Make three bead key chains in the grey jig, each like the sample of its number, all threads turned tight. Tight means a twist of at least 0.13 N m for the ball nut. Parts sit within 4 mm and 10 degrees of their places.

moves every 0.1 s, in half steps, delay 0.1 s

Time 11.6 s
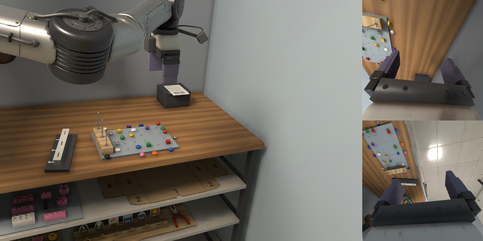C527 R494578471500600500541500409094e462543397 L423607564500600500458500591094e347590554

hold
R500498500 L500496500
R500490500e500488500 L500488500e500488500
R500476500e500476500 L500478500e500476500
R500464500e500464500 L500466500e499464498
R500458500e500458500 L500458500e500458500
R500448500e500452500 L500448500e501452502
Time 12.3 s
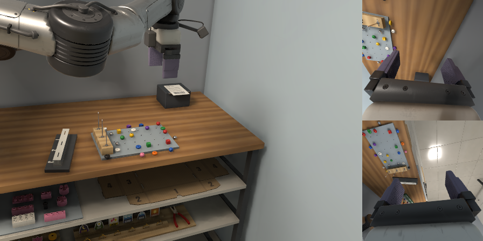C527 R494573471500600500542500409094e462536397 L423601564500600500458500591094e347583554

R500442500e501448502 L500444500e504452502
R501446502e501450502 L500448500e503454501
R500456500e500456500 L500454500e501456502
R500462500e500460500 L500460500e500458500
R500460500e500458500 L500458500e500458500
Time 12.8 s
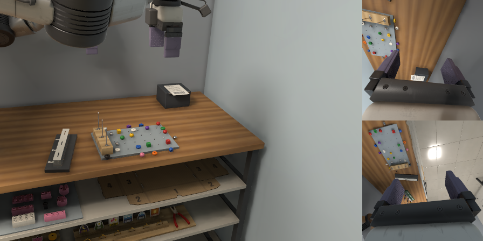C527 R494559471500600500542500409094e462524397 L423588564500600500458500591094e348571554

R500458500e500458500 L500460500e500458500
R500456500e500458500 L500458500e500458500
R500460500e500460500 L500460500e500458500
R500458500e500458500 L500458500e500458500
R500460500e500458500 L500460500e500458500
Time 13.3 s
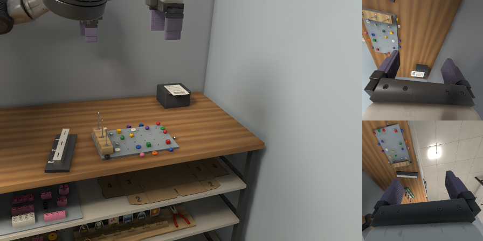C527 R494549471500600500541500409094e462513397 L423577564500600500458500591094e348560554

R500458500e500458500 L500460500e500458500
R500460500e500460500 L500460500e500458500
R500458500e500458500 L500458500e500458500
R500458500e500458500 L500458500e500458500
R500458500e500458500 L500458500e500458500
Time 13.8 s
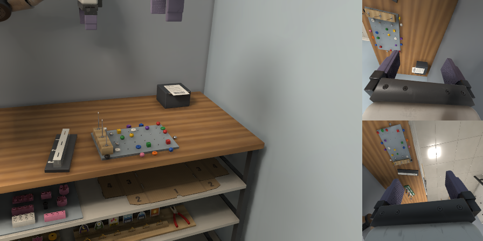C527 R494538471500600500542500409094e462502397 L423567564500600500458500591094e348549554

R500458500e500458500 L500458500e500458500
R500462500e500460500 L500460500e499458498
R500470500e499464498 L500470500e498460497
R500482500e499476498 L500482500e496474498
hold
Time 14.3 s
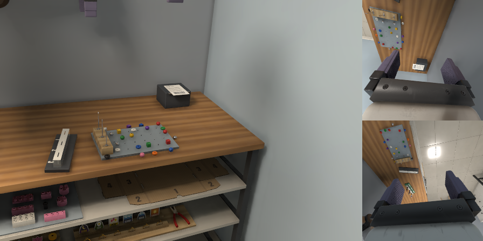C527 R494528471500600500542500409094e462493397 L423557564500600500458500591094e347540554

hold
hold
hold
hold
B500500499
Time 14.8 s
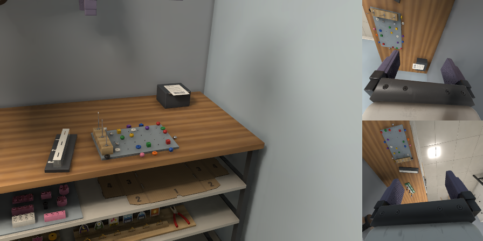C527 R494528471500600500542500409094e462493397 L423557564500600500458500591094e347540554

B502500494
B505500486
B509500476
B513500466
B517501457
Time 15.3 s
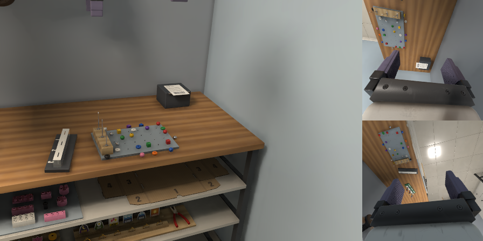C527 R499528463500600500536500407094e463493390 L434557559500600500464500593094e358540554

B520502449
B523502441
B525503435
B528505429
B530507424
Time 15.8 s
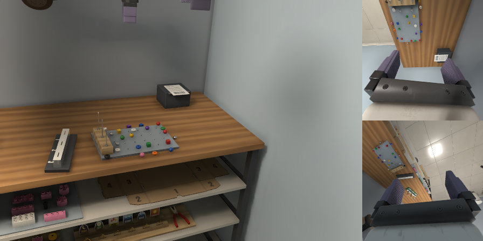C527 R512528433500600500515500401094e461493370 L469557542500600500485500599094e394540553

B532509419
B533511416
B533514415
B532516414
B531517414
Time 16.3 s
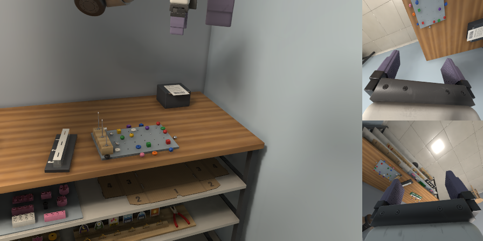C527 R519528393500600500485500401094e452493348 L510557510500600500515500599094e442540543

B529519416
B527520418
B525520422
B521520426
B518520432
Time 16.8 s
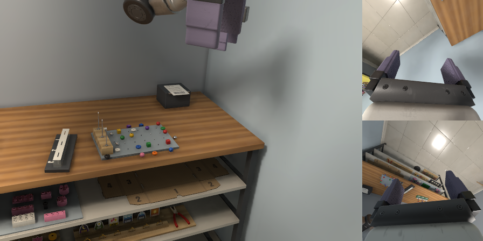C527 R513528359500600500457500410094e435493335 L538557473500600500543500590094e481540525

B515518439
B513516446
B510514454
B507512462
B505509471
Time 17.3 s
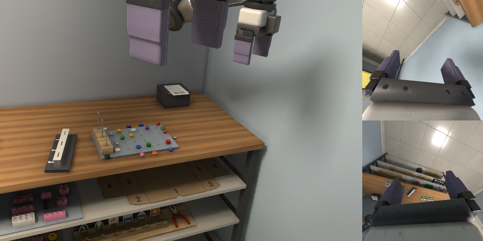C527 R502528341500600500441500419094e422493332 L548557449500600500559500581094e502540510

B504506481
B502503491
hold
hold
hold
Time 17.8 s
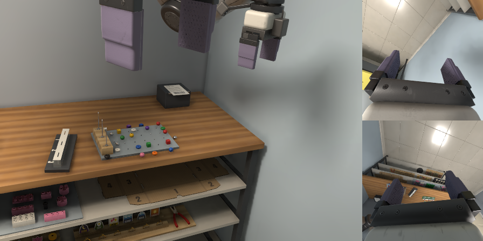C527 R500528338500600500438500421094e419493332 L549557444500600500561500579094e505540506

hold
hold
L485528507500494500460e494502527
L467558517500490500460e488502553
L452584528500486500460e486500571
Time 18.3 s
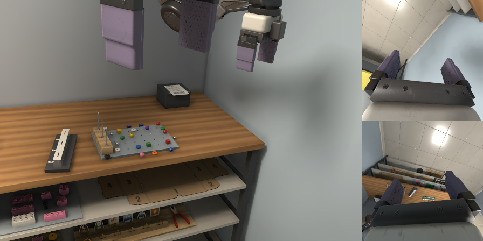C527 R500528338500600500438500421094e419493332 L546562446500600500559500581094e504540512

L448592528500484500500e477506568
L446596528500482500500e462520555
L444598528500482500460
L444598528500482500460
L446596528500484500462
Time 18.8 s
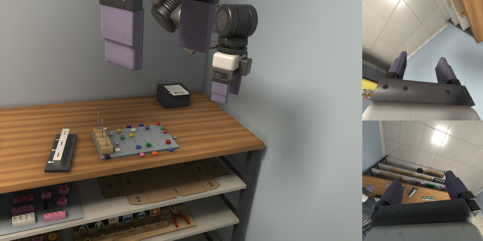C527 R500528338500600500438500421094e419493332 L532587453500600500545499589057e494545525

L446596528498484500500
L446596528498482500500
L440592531500480500500
L436586533500480500500
L427578538500478500500
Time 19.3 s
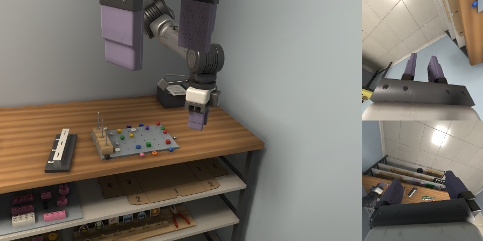C527 R500528338500600500438500421094e419493332 L517611461500600500530500595028e479552532

L419568542500474500500
L411552545500472500500
L406540550500470500500
L402530552500468500500
L400522552500468500500
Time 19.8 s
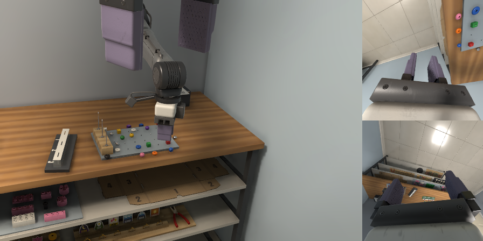C527 R500528338500600500438500421094e419493332 L494624473500600500505500600028e459555543

L400514552500468500500
L400508554500468500500
L398504554500466502500e414476549
L398500552500468500500e413470545
L406500550500470500500
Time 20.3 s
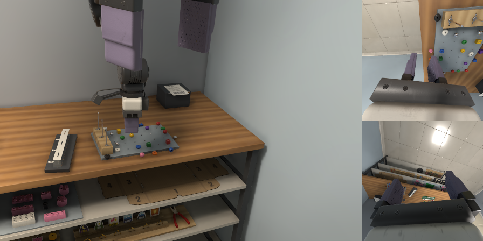C527 R500528338500600500438500421094e419493332 L468626487500600500476500597028e436549556

L411500545500472500500
L431500536500478500500
L450500526500484500500
L477500514
L492500505
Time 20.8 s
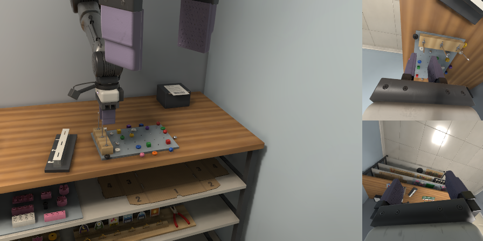C527 R500528338500600500438500421094e419493332 L452626495500600500459500591028e421543561

L502500498500500500500
hold
hold
hold
L500524500
L500548500502498500500
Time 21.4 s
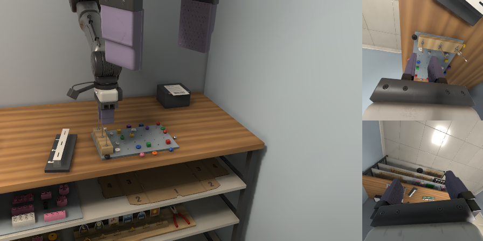C527 R500528338500600500438500421094e419493332 L452626495500600500459500591028e421544560

L500564498e508522475
L500564498
L500554500
L498540500
L498520500
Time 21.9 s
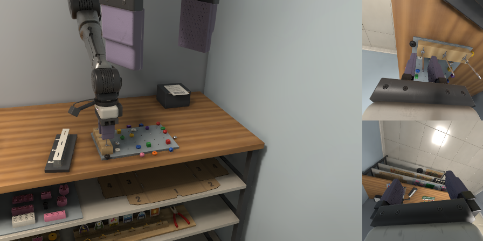C527 R500528338500600500438500421094e419493332 L452640495500600501458499591028e422548555

L500506500
hold
L500500500
L500500500500500500472
hold
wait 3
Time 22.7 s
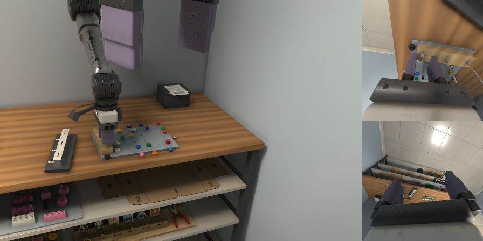C527 R500528338500600500438500421094e419493332 L452643495500600501458499591020e422549554

hold
hold
hold
hold
Le519498509
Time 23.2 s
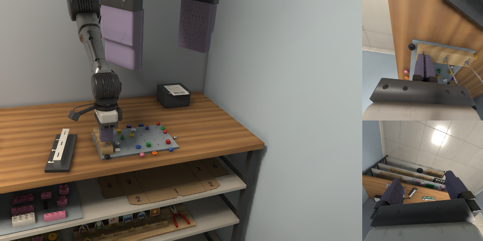C527 R500528338500600500438500421094e419493332 L452643495500600501458499591002e422549554

Le535498513
Le543496517
L500478500
L500450500e512480527
L490438495500490500500e488480523
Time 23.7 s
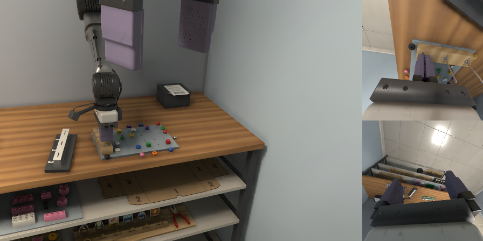C527 R500528338500600500438500421094e419493332 L452640495500600501458499591002e429547558

L479444488500476500500
L470466480500466498500
L468486480502464498500
L470498480502464498500
L470500478502464498500
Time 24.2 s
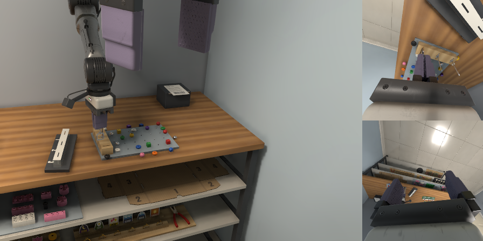C527 R500528338500600500438500421094e419493332 L446630491501600501438500579002e416546556

L468500478502464498500
L466500481502464498500e445502466
L468500480502462498500
L470500480502464498500
L468500478502464500500
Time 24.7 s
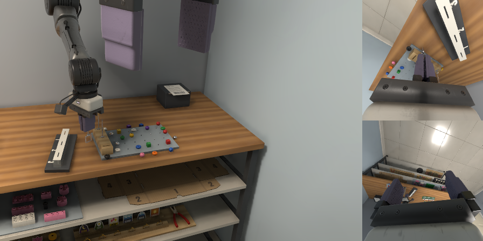C527 R500528338500600500438500421094e419493332 L438630486502600503416500554002e401546547

L468500480502464500500
L468500480502462498500
L468500480504464498500e451490458
L468500478504464500500e457490457
L470500480502464500500e457490457
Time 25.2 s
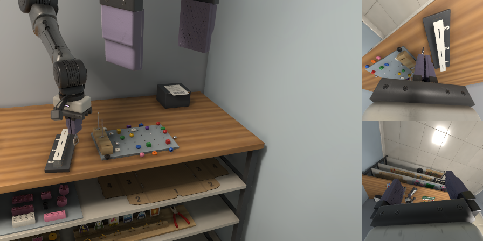C527 R500528338500600500438500421094e419493332 L430630481501600506403500524002e387544535

L468500480502464500500e454486455
L466500481502464500500e456486453
L468500480502466500500e469488464
L473502482502468500500e484496481
L481512489502476500500e506506500
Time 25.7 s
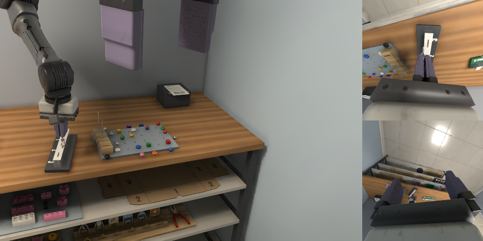C527 R500528338500600500438500421094e419493332 L422631476499600508400500492002e378542526

L489526493e518514503
L496526496500496500500e516512501
L500514498
hold
hold
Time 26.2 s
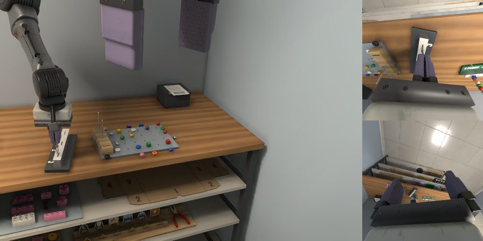C527 R500528338500600500438500421094e419493332 L420635474499600508401500484002e381544526

hold
L500502502
L502504504500498500500
L502506504
hold
hold
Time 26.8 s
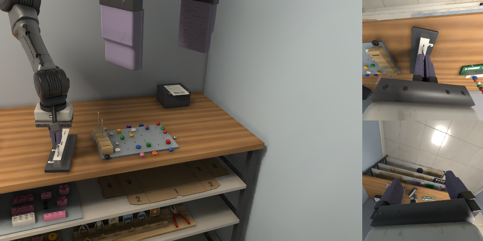C527 R500528338500600500438500421094e419493332 L420636475498600508402500483002e381544526

L498502498
L500502500
L502502500
L504502500
L500504498
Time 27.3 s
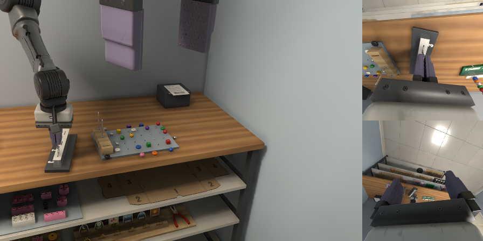C527 R500528338500600500438500421094e419493332 L420636475498600508401500483002e382544526

L500504496
hold
L500504498496500500500
L498502500490500499500
L498502504486500497500
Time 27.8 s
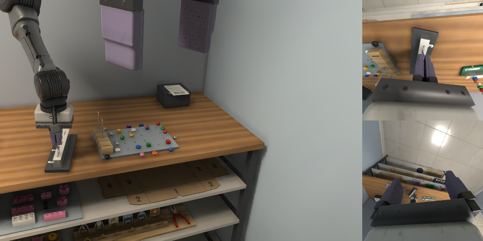C527 R500528338500600500438500421094e419493332 L420636475499600506401500483002e382544527

L498502506488500497500
L498502504492500499500
hold
hold
hold
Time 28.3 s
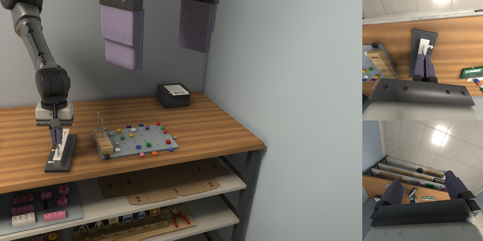C527 R500528338500600500438500421094e419493332 L420636475500600500401500483002e382543530

L500504500502500502500
L500506500
L500510500
L498512500
L498500500
hold
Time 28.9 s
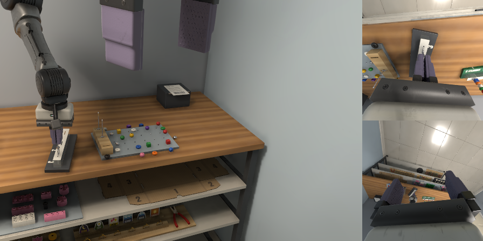C527 R500528338500600500438500421094e419493332 L420636475500600500401500483002e381543529

L500500500
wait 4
L500502500
L500504500
L500506500
hold
L500504500
hold
hold
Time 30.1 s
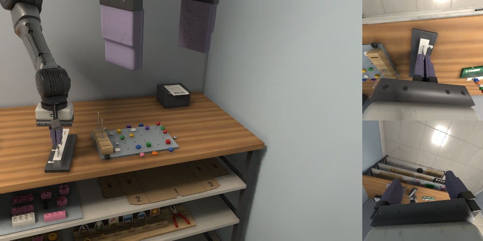C527 R500528338500600500438500421094e419493332 L420636475500600501401500483002e382543529

L500504498
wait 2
L498504500
hold
L498502502
hold
L500504502
hold
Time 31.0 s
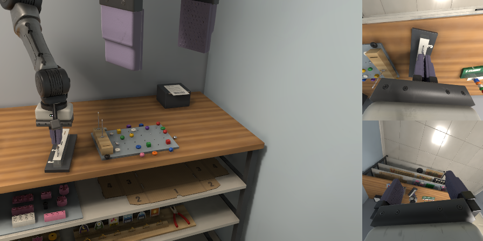C527 R500528338500600500438500421094e419493332 L420637475499600500401499483002e381543529

L502504500
hold
L500506502
hold
L500504502
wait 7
L502504500
L500502500
L498504502
L498502502
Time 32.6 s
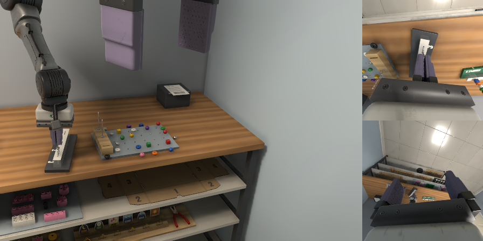C527 R500528338500600500438500421094e419493332 L420637475500600500401500483002e381543529

L500502502
L500504502
hold
L500504502
L500504502
L500504500
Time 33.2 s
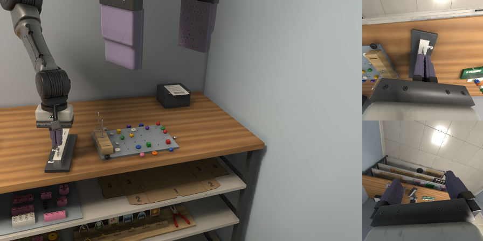C527 R500528338500600500438500421094e419493332 L420638475500600500401500483002e382543529

hold
L500504500500498500500
L500504500498498500500
L500504500498500500500
L500504500
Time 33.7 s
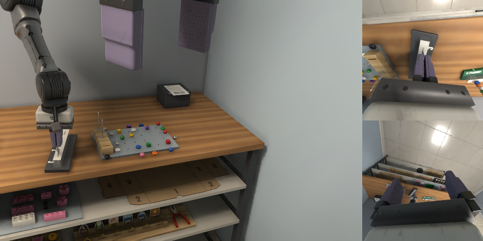C527 R500528338500600500438500421094e419493332 L420639475500600499402499482002e382543528

L500504500
L500504500
L500504500
L500504500
L500504500
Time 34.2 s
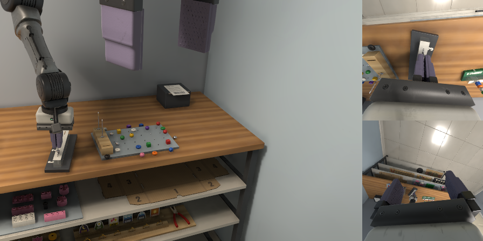C527 R500528338500600500438500421094e419493332 L420640475499600499402499483002e382544528

L500504500
L500504500
L500504500
L500504500
L500504500
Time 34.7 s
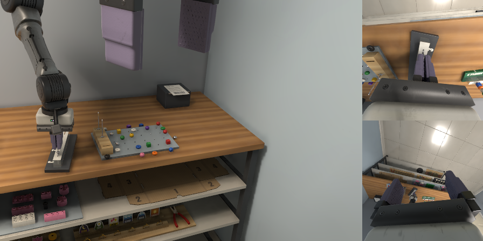C527 R500528338500600500438500421094e419493332 L420641475500600499402499482002e383544528

L500504500
L500504500
L500504500
L500504500
L500504500
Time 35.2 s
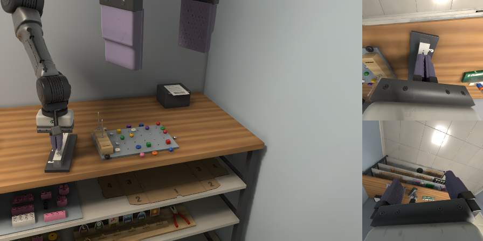C527 R500528338500600500438500421094e419493332 L420642475499600499402499483002e383545528

L500504500
L500504500
L500504500
L500506500
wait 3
L500504500
hold
L500500500
hold
R500500500
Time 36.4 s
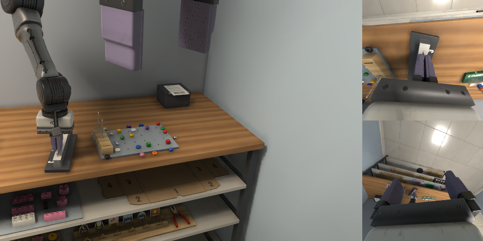C527 R500528338500600500438500421094e419493332 L420642475499600499402499482002e383545527

hold
hold
L500500500500500500526
hold
hold
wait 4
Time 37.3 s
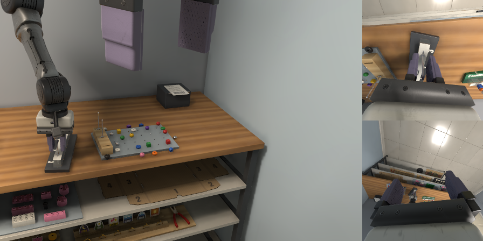C527 R500528338500600500438500421094e419493332 L420642475499600499402499482028e383545527

L500480500
L500452500
L502430506500506500500e482474525
L509424513500516500500e493474543
L518442523500526500500e512486551
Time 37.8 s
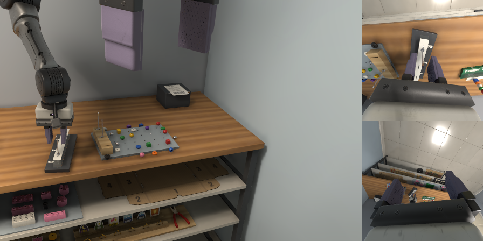C527 R500528338500600500438500421094e419493332 L420632476499600499401499485028e380540532

L522472528500532500500e532498552
L525496532502536500500e546508553
L527502534502538500500
L527504534500538500500
L527502534500538500500
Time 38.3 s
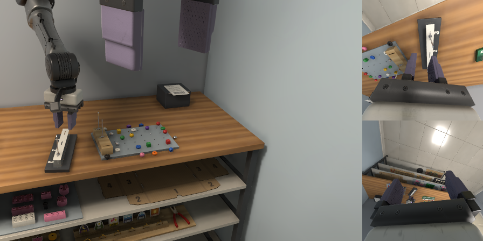C527 R500528338500600500438500421094e419493332 L426627483499600500401499515028e391541546

L527502532500536500500
L524502530500536500500
L525504532500536500500e560498547
L525504534500538500500
L527502534500538500500
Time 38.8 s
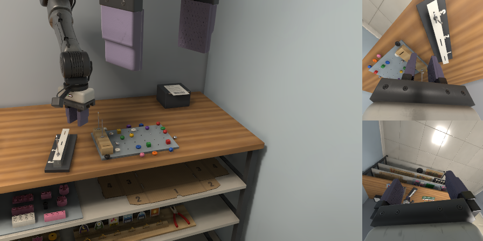C527 R500528338500600500438500421094e419493332 L433627492500600500412500547028e405540557

L525502532500536500500
L525502532500536500500
L527502532500538500500
L527502532500538500500e565486535
L525502532500536500500e565484531
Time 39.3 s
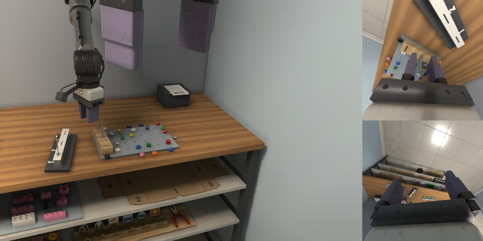C527 R500528338500600500438500421094e419493332 L440628500500600500432500573028e420537567

L525502532500534500500e560482527
L522502528500532500500
L520502523500528500500
L511502517500520500500
L507502511500512500500
